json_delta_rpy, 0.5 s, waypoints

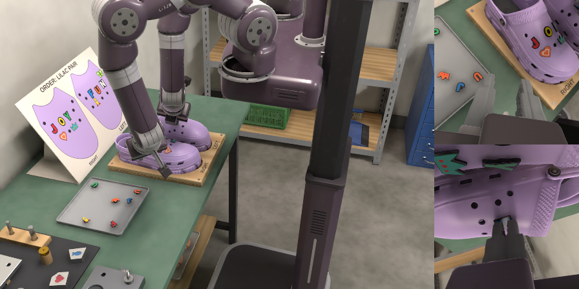R 355 -28 122, 26 -58 -77, 96 17 21, 4. L 327 231 176, 36 -56 -74, -75 -65 12, 27. Base. Camera -175 1099 903, 26 -77 -58, -95 -32 -1

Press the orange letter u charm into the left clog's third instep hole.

{"right": {"position": {"x": -6.4, "y": -44.3, "z": 30.0}, "rotation": {"roll": 12.8, "pitch": -4.3, "yaw": 21.6}, "grip": 0.26}, "left": {"position": {"x": 17.4, "y": -4.8, "z": -40.0}, "rotation": {"roll": 7.2, "pitch": 25.6, "yaw": 46.9}}, "base": {"forward": 0.0, "left": 0.3, "turn_left": 0.0}}
